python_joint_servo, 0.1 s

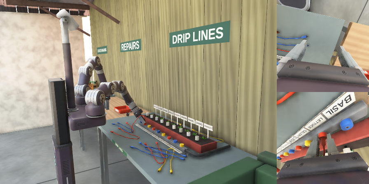R joints -42 77 3 55 -47 46 107, 561 103 59, 46 -29 -84, 52 85 -1, 25. L joints 43 24 25 105 0 26 -43, 323 434 155, 0 0 -100, 0 100 0, 94. Torso joints 780. Base. Camera -275 -1466 636, 44 88 -17, 89 -46 -4
right.servo_j([-0.730, 1.338, 0.052, 0.968, -0.827, 0.799, 1.874])
right.gripper.move(0.025)
left.servo_j([0.749, 0.412, 0.437, 1.833, -0.001, 0.461, -0.749])
left.gripper.move(0.094)
torso.move(0.780)
base.move(0.000, 0.000, 0.000)

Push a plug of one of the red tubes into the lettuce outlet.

right.servo_j([-0.731, 1.340, 0.052, 0.966, -0.827, 0.800, 1.874])
right.gripper.move(0.032)
left.servo_j([0.749, 0.413, 0.437, 1.832, -0.001, 0.460, -0.748])
